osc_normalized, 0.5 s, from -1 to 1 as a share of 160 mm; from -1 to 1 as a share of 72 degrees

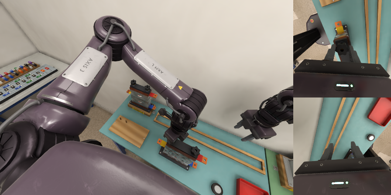R 519 -261 264, 0 0 -100, -87 -50 0, 52. L 350 15 239, 0 0 -100, 93 -36 0, 38. Base. Camera 125 35 779, 56 31 -77, 48 -88 0

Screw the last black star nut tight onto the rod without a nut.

[0.003, 0.001, -0.001, 0.000, 0.000, 0.000, 0.06, 0.003, -0.001, -0.002, -0.006, -0.004, -0.826, 0.48, 0.000, 0.000, 0.000]
